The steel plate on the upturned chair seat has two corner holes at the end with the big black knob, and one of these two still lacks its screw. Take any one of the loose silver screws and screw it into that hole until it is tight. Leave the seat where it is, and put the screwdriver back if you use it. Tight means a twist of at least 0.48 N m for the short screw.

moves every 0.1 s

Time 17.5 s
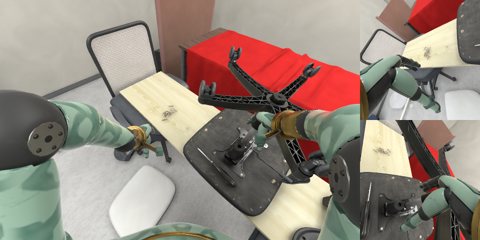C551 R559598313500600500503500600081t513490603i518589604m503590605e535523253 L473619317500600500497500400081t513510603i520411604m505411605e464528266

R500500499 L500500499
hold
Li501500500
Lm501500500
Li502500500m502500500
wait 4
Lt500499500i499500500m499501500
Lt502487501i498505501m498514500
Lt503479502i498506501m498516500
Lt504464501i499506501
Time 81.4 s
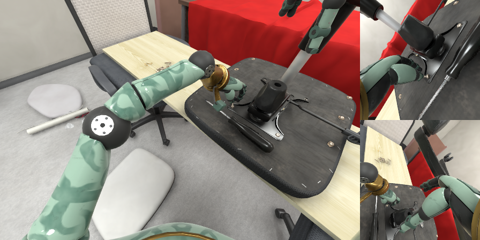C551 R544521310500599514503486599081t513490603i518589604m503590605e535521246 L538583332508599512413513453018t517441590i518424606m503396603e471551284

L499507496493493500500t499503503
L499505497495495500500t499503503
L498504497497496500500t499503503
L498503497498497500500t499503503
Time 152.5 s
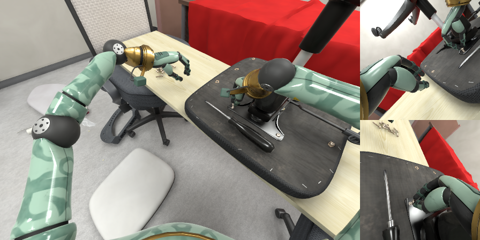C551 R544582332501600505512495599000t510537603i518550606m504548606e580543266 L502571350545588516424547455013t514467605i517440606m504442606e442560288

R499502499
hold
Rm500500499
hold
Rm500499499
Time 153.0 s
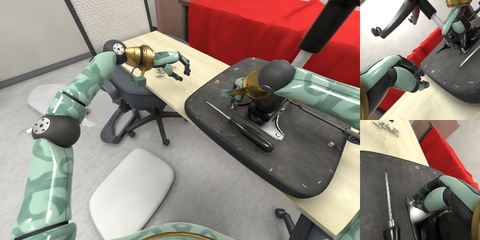C551 R544583332501600505512495599000t510537603i518550606m503548605e580543266 L502571350545588516424547455013t514467605i517440606m504442606e442560288

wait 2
R499500498500499500500m500498500
Rm500498501
R498501499
hold
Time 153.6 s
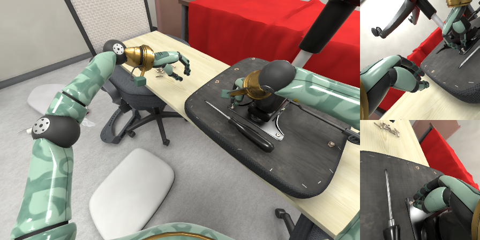C551 R544583332501600505511494599000t510537603i518550606m503548606e580543266 L502571350544588517424547455013t514467605i517440606m504442606e441560288

Rm501498500
Rm501498499
Rm502499498
hold
Rm501500497 L499500498
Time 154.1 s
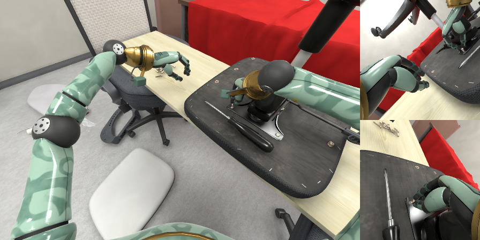C551 R543583333501600505511495599000t510537603i518550606m505548605e580543266 L502571350544588516424547455013t514467605i517440606m504442606e441560288

R497501499500504500500m500500498
R497500499500508500500i501500499m498500499
R497500499500512500500i501501499m498499501
R498501499500516500500m497497502
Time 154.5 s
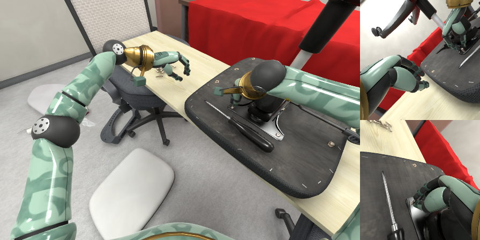C551 R543583333502600505525495597000t510537603i518550605m503549604e578542267 L502571350545588516424547455013t514467605i517440606m504442606e441560288

R498501499500518500500i500501500m499494501
R499501500500519500500m501493501
R499501500500519501500m503495501 L499500498
R499500500500518500500i499499501m503498500
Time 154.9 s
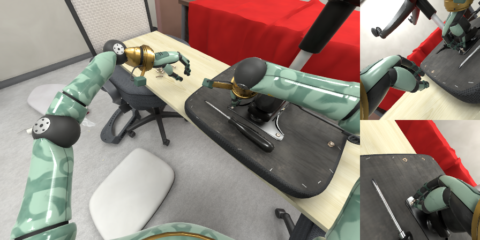C551 R543583333503600504551495586000t510536603i518551605m503544607e571539270 L502571350544588516424547455013t514467605i517440606m504442606e442560288

R498501500500518500500m503503499 L499500499
R497501500500519500500m504508499
R497501501500518500500m503510499
R497500501501518500500i500498499m501510499
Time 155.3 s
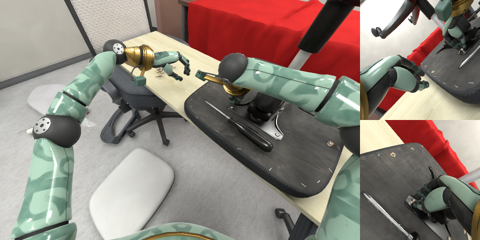C551 R543583333504600503573495568001t510537603i518551606m506550604e563538273 L502571351544588517424547455013t514467605i517440606m504442606e442560288

R497500502501518500500i500497498m497509500
R498501501500518500500i500497498m496501500 L500500498
R500500499500516500500m497495501
R501499498500514500500t501500500i500501501m500493501 L501499497
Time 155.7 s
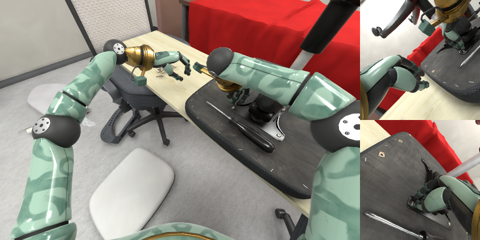C551 R543583333505600502588495547001t510537603i518548604m503553605e556540276 L503571350545588516424547455013t514467605i517440606m504442606e442560288

R501500499500510500500t500501500m501494500 L500500498
R501500499501506500500t499500500i500503502m501495499 L500500498
Rt499500500m501493498
Ri500501500m500491498
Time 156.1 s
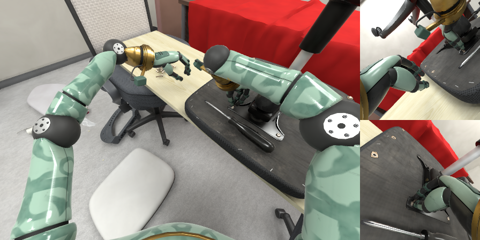C551 R543583334505600502591495540001t510537603i518551606m504549606e553541277 L502571350545588516424547455013t514467605i517440606m504442606e442560288

R500500498500500500500t501500499i500499499m500489497
Rt502500499m500489496
Rm501492495
R498496499t502501500m501495495
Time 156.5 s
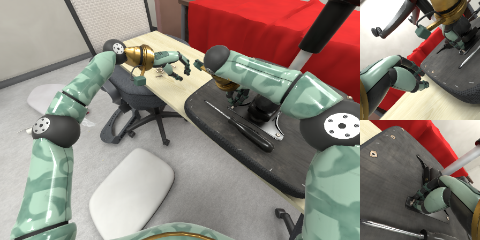C551 R543583334505600502591495540000t512536603i518550605m504542604e553541277 L502571350545588517424547455013t514467605i517440606m504442606e442560288

R497491498500499500500t500501500m501501497
R495491492499496501500t499501500m500505501 L500501498
R493495489499495501500t498501500m500505502
R496498493m499503503
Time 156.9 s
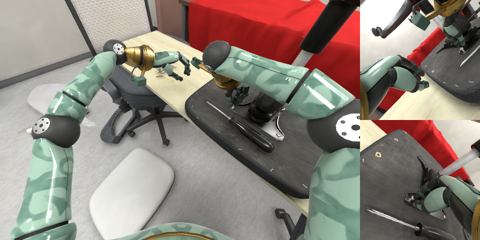C551 R541580331504600501590496544000t511537603i518550605m504547604e553539275 L502571350545588516424547455013t514467605i517440606m504442606e442560288

L500500498
Rt499500500
R500500498
R498499495500498501500
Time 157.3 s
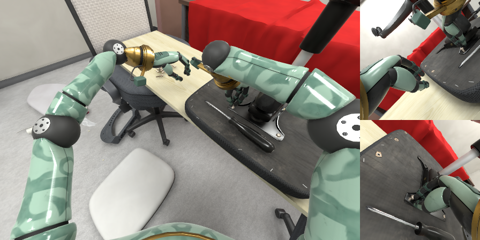C551 R540580330504600501589496545000t510537603i518550605m503547606e553538275 L502571350545588516424547455013t514467605i517440606m504442606e442560288

R495499491500496501500
R492498488500495501500 L501500497
R491498487499494502500
R493498489499495502500
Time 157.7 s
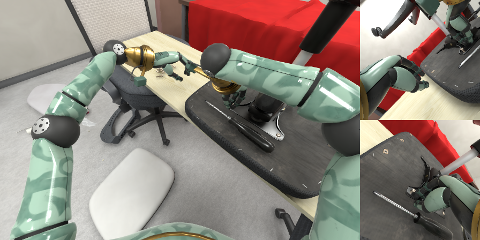C551 R537579326501600501585498552000t510537603i518550605m503547606e555536273 L502571350545588516424547455013t514467605i517440606m504442606e442560288

R494498491499496502500
R496499493
R498500495500499501500
R499500498500499500500
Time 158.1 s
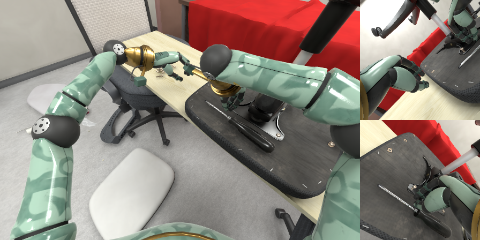C551 R535579324500600500584500555000t510537603i518550605m503547606e557535271 L502571350545588516424547455013t514467605i517440606m504442606e442560288

R500500499
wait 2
Rt501500500i500501501
Rt514505500i501513502m500508502
Rt532515492i502540497m500530505
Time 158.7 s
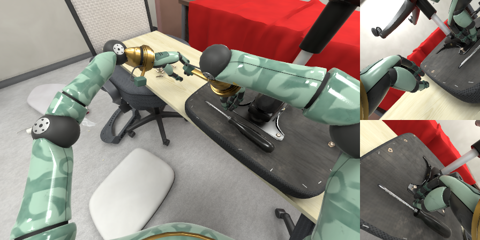C551 R535579324500600500584500555003t517539603i518557607m503551607e556535272 L502571350545588516424547455013t514467605i517440606m504442606e442560288

Rt540528480i504559484m500562495
Rt530536469i503552479m501570480
Rt511537465i502532481m501548480
Rt499526474i501513489m501525482
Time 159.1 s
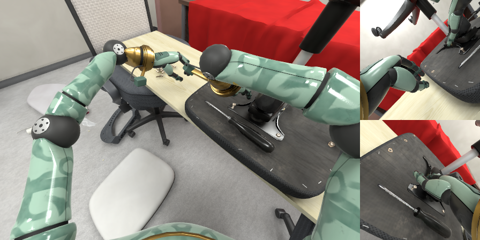C551 R535579324500600500584500555031t556572576i522612589m504619595e556535272 L502571350545588516424547455013t514467605i517440606m504442606e442560288

Rt494515485i501507494m500506495
Rt493504499i501499501m500489508
Rt494494509i502488510m500444517
Rt489487515i502484513m501413491
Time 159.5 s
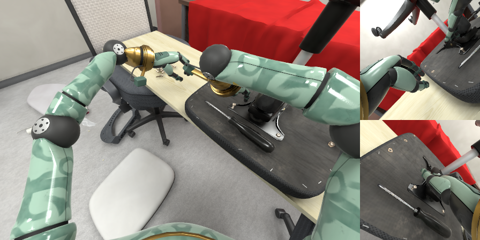C551 R535579324500600500584500555007t546583568i523611591m504593606e556535272 L502571350545588516424547455013t514467605i517440606m504442606e442560288

Rt482482514i502481513m501424456
Rt484485510
Rt488493502i500491505
Rt495497500i499494502
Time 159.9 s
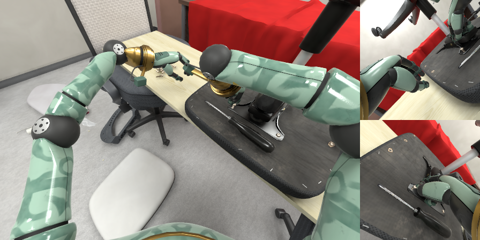C551 R535579324500600500584500555000t529568579i525595601m505533558e556535272 L502571350545588516424547455013t514467605i517440606m504442606e442560288

Rt499498501m500500495
Rm500501496
Rt501490510i498499501m500501498
Rt497467524i494499502m500501502
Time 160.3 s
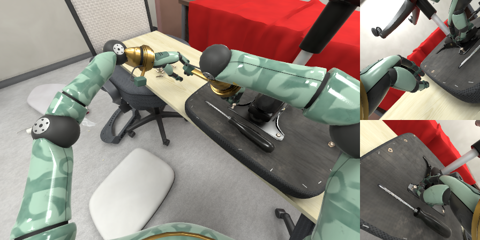C551 R535579324500600500584500555000t529563584i523592602m505534554e556535272 L502571350545588516424547455013t514467605i517440606m504442606e442560288

Rt490443525i492497502m500501505
Rt488434515i492497501m500502507
Rt488450503i494497501
Rt491471497m500502504
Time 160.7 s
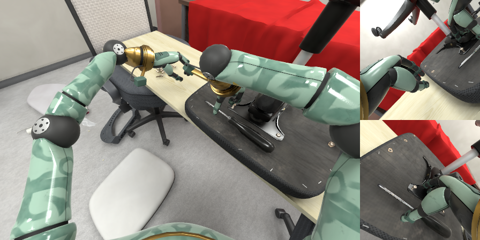C551 R535579324500600500584500555053t517498605i514590604m505536561e556535272 L502571350545588516424547455013t514467605i517440606m504442606e442560288

hold
Rt497495498
R501500499500499500500t499508501i500494502
R502500500500497500500t500515501i500489502
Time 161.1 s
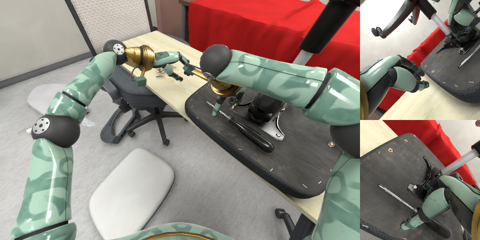C551 R535579324500600500583500556055t513494604i513586605m505537562e557535271 L502571350545588516424547455013t514467605i517440606m504442606e442560288

R503500501500494500500t500515501i500488501
R504501503500490500500t500511500i500489500
R505500504500488500500t500511499i500491499
R505500504500488501500t500512500i500489500
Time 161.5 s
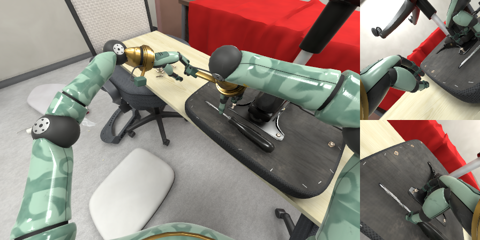C551 R537579326500600500573500568032t513510604i513572605m505537562e560535271 L502571350545588516424547455013t514467605i517440606m504442606e442560288

R505500504501488501500t500512500i500488500
R506501503500488500500t500510500i500488500
R506501503500488499500t500499500i500498500
R505501504500488500500t501511497i501487497m500500498
